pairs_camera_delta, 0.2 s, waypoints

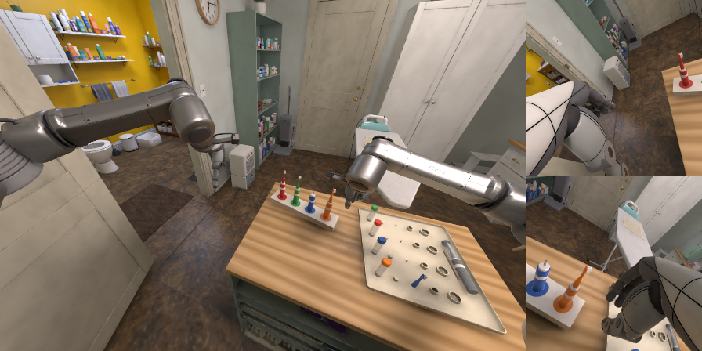R 320 98 655, 3 79 61, 59 -50 63, 25, tips 15 30 134, 26 72 135, 7 72 135, -11 43 71. L -142 -9 582, 0 82 57, 8 57 -82, 104, tips 9 10 133, 25 -112 135, 6 -113 135, -11 -113 131. Base. Camera 662, 0 -82 -57

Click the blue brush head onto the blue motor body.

R: position x=+37 y=+34 z=-23 rotation rx=-0.6 ry=+2.4 rz=+1.7 grip=+1 thumb thumb_x=+0 thumb_y=-1 thumb_z=+0 index index_x=+0 index_y=+0 index_z=+0 middle middle_x=+0 middle_y=+1 middle_z=+0 ring ring_x=+0 ring_y=+1 ring_z=+0 | L: rotation rx=+0.0 ry=-0.1 rz=+0.1 | base forward=+0 left=+0 turn_left=+0.0
